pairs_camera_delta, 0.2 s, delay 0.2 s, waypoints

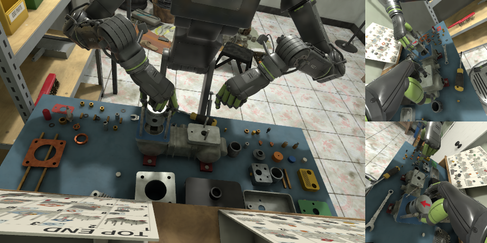R -72 -38 657, -18 65 74, 95 32 -5, 48, tips 17 14 125, 24 78 125, 6 77 125, -10 43 56, -22 42 51. L 144 -53 728, -18 64 75, 94 -12 32, 39, tips 15 -10 124, 15 -84 125, 7 -43 74, -10 -40 66, -21 -39 60. Base. Camera 662, 18 -65 -74

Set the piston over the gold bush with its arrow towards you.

R: position x=-3 y=+13 z=+14 rotation rx=+0.4 ry=+0.1 rz=+0.0 grip=-14 thumb thumb_x=+1 thumb_y=+30 thumb_z=-7 index index_x=-1 index_y=-16 index_z=-3 middle middle_x=-1 middle_y=-14 middle_z=-4 ring ring_x=+0 ring_y=+0 ring_z=+0 little little_x=+1 little_y=-2 little_z=+1 | L: position x=+0 y=+0 z=+0 rotation rx=-0.4 ry=-0.2 rz=+0.0 grip=-1 thumb thumb_x=+0 thumb_y=+1 thumb_z=+1 index index_x=+0 index_y=+0 index_z=+0 middle middle_x=+0 middle_y=+0 middle_z=-1 ring ring_x=+0 ring_y=+0 ring_z=-1 little little_x=+0 little_y=+0 little_z=-1 | base forward=+0 left=+0 turn_left=+0.0
